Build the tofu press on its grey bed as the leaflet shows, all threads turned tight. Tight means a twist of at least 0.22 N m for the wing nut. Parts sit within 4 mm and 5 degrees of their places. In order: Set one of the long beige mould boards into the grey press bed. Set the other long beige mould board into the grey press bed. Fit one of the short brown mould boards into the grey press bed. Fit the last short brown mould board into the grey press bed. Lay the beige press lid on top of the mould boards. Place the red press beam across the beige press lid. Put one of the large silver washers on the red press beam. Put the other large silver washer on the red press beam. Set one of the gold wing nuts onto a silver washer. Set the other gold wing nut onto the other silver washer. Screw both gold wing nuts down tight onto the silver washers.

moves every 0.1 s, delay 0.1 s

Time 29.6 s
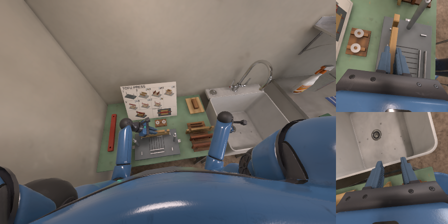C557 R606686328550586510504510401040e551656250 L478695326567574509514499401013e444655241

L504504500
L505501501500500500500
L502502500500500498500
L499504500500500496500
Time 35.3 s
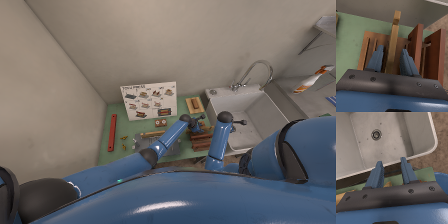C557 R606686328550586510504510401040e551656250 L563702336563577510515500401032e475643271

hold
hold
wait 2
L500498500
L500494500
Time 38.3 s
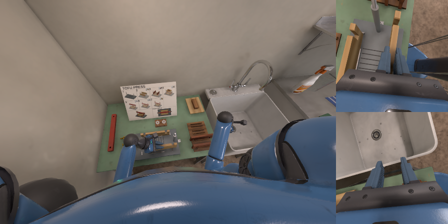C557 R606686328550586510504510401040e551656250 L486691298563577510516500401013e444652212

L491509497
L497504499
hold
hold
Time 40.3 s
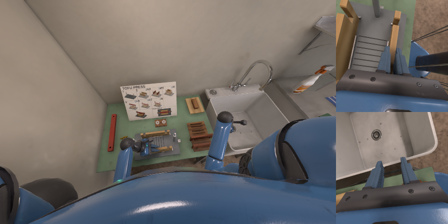C557 R606686329550586510504510401040e551656250 L482699297563577509515500401013e445652211

L500501500499500501519
hold
hold
hold
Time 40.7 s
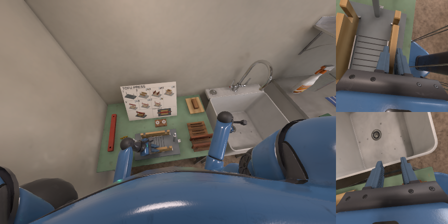C557 R606686328550586510504510401040e551656250 L482700297563577509515499401031e445652211

L500500500500500500500
hold
L499499499
L497497499
L495494499
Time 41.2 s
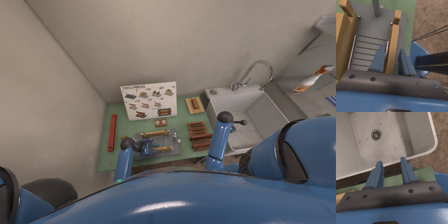C557 R606686328550586510504510401040e551656250 L482699296563577509515499401032e445652211

L492490499
L488486499500499500500
L482479502500494499500
L476472507501488498528
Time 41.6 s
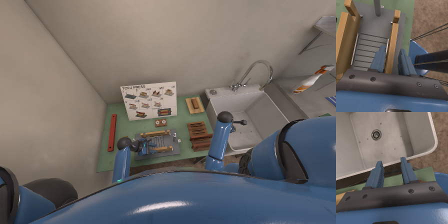C557 R606686328550586510504510401040e551656250 L477694296563577510517499401032e447652210

L470470518501484498500
L467472529501483498500
L467478539501482498500
L469486545501481498500
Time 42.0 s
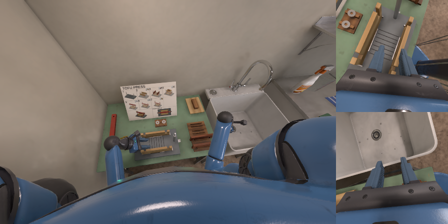C557 R606686329550586510504510401040e551656250 L464682306561575526540500408050e451653217

L470493549501481498500
L472498550501481499500
L473503550501481499500
L475508550502481499500
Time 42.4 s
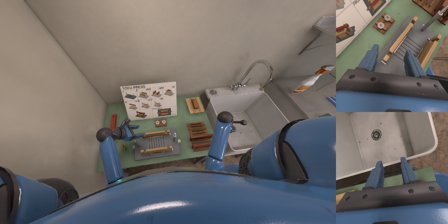C557 R606686328550586510504510401040e551656249 L451679327553573544564499424060e447655230

L476514549502481500500
L478519547502481500500
L481525541502482499500
L486530532501484500500
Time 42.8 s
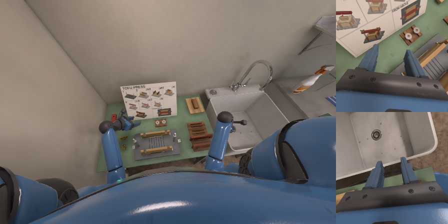C557 R606686328550586510504510401040e551656250 L440686348540571559583499445060e443656240

L492526519501488500500
L497519508501492500500
L499511501
hold
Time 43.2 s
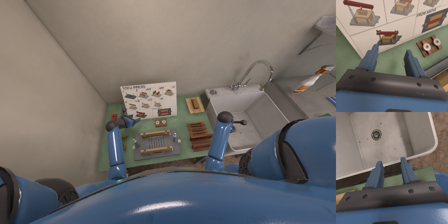C557 R606686328550586510504510401040e551656250 L437696355530570565591499459060e443655241

hold
L501500500
hold
hold
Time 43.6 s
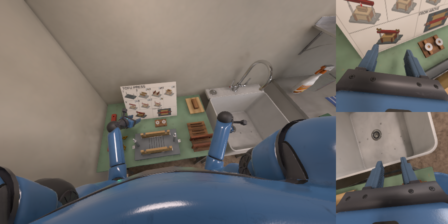C557 R606686328550586510504510401040e551656250 L437696355530570565591499458060e443655241

B498500505
B492501518
B483502535
B476502550
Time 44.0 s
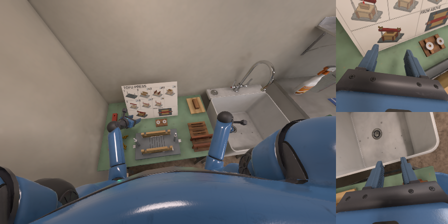C557 R606686328550586510504509401040e550656248 L437697354530570565591500458060e442655237

B472502558
B472502558
B475502551
B482502538
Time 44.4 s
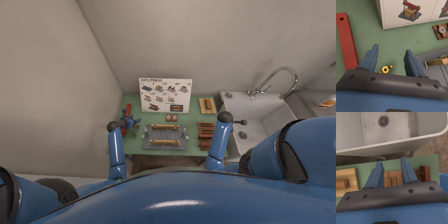C557 R606685329551586510504510401040e551656250 L437696356530570565591499458060e444656240

B491501520
hold
hold
hold
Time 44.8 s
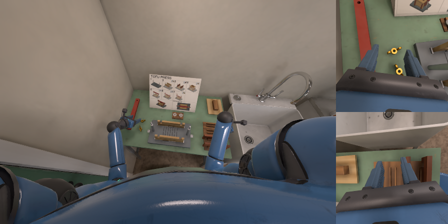C557 R606685329551586510504510401040e551656250 L437696355530570565591500458060e443656241

hold
hold
hold
hold
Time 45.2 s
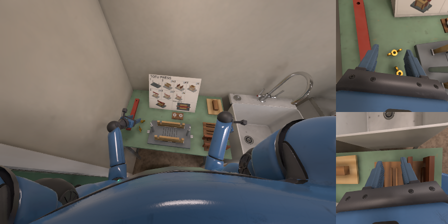C557 R606685329550586510504510401040e551656250 L437696355530570565591500458060e443655241

hold
hold
R499500500
R494501498500501499500
